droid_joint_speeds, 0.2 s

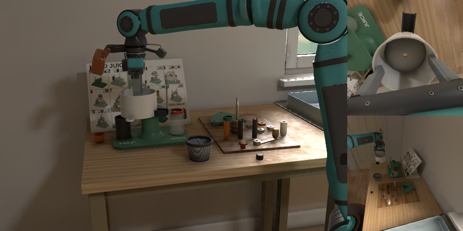R joints -49 8 88 0 84 -26, 508 507 224, 0 0 -100, -97 26 0, 92. Camera -672 712 505, 92 -25 -29, -27 -96 -3

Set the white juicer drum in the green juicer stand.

[0.14, 0.08, -0.44, 0.01, 0.36, 1.34, 0.13]
